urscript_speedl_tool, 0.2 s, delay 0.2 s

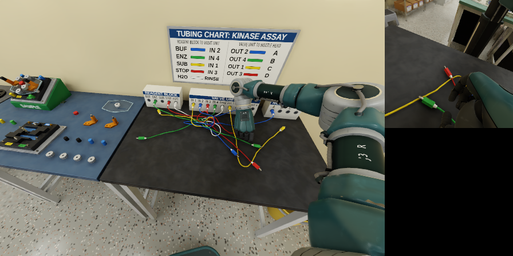R 254 483 405, 33 95 0, -20 7 -98, 10, tips 18 29 107, 18 65 108, 6 43 74, -10 41 66, -22 39 59. Base. Head -12 46. Camera 531, 0 72 69, 100 0 0

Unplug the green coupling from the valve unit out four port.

speedl(in_tool([0.000, 0.000, 0.000, 0.00, 0.00, 0.00]), a=5)
rq_move(230)
set_thumb([0.000, 0.000, 0.000])
set_index([0.000, 0.000, 0.000])
set_middle([0.000, 0.000, 0.000])
set_ring([0.000, 0.000, 0.000])
set_little([0.000, 0.000, 0.000])
set_base([0.000, 0.000, 0.00])
set_head([0.00, 0.00])
